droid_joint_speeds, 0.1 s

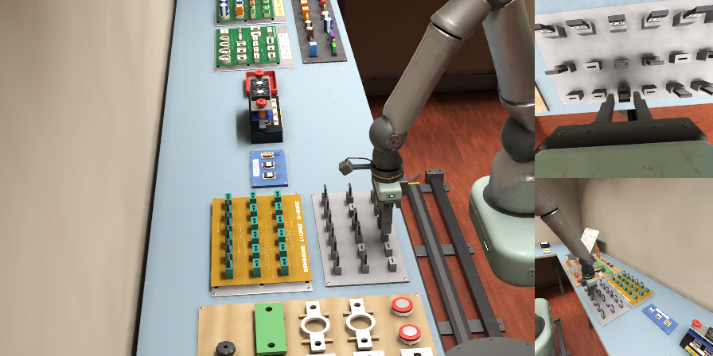R joints -18 13 -6 139 2 29 10, 357 70 853, 0 0 -100, 1 -100 0, 34. Torso joints 463. Base. Camera 632 1659 1984, -1 -85 -53, -100 4 -4

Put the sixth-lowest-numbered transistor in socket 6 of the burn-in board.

[0.01, 0.01, 0.00, 0.00, 0.00, -0.01, -0.01, 0.69, 0.000, 0.000, 0.000, 0.00]
